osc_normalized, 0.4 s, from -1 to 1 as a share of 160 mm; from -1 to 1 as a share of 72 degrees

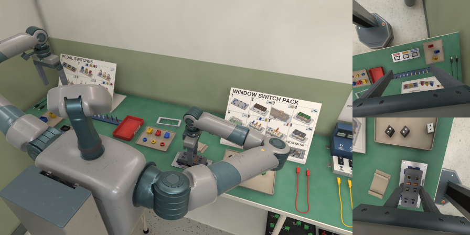R 474 -143 46, 0 0 -100, -100 -6 0, 53. L 436 588 300, 0 0 -100, 0 100 0, 128. Base. Camera -295 -442 992, 69 34 -64, 42 -91 -3

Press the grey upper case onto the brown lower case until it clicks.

[-0.005, 0.003, -0.065, 0.000, 0.000, 0.000, 0.30, -0.002, 0.001, 0.000, 0.000, 0.000, 0.000, -1.00, 0.000, 0.000, 0.000]
